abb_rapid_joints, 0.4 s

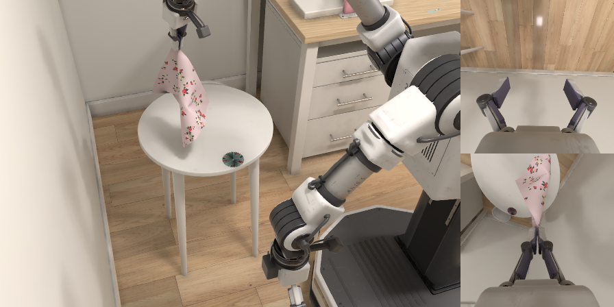R joints 148 11 74 153 68 -114, 621 -406 997, 8 -29 -95, 90 44 -6, 1. L joints 140 0 100 0 -40 0, 564 248 802, 0 0 -100, 0 100 0, 96. Torso joints 461. Camera 813 688 1662, -21 -69 -70, -96 29 0
T_ROB_R: MoveAbsJ [147.9,11.2,74.4,152.5,68.2,-113.9], vmax, fine, tool0;
T_ROB_R: g_MoveTo 1.4;
T_ROB_L: MoveAbsJ [140.0,0.0,99.8,-0.1,-40.0,0.0], vmax, fine, tool0;
T_ROB_L: g_MoveTo 96.0;
Set_torso [461.0];

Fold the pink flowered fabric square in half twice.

T_ROB_R: MoveAbsJ [154.9,11.0,87.3,145.6,50.3,-86.9], vmax, fine, tool0;
T_ROB_R: g_MoveTo 1.8;
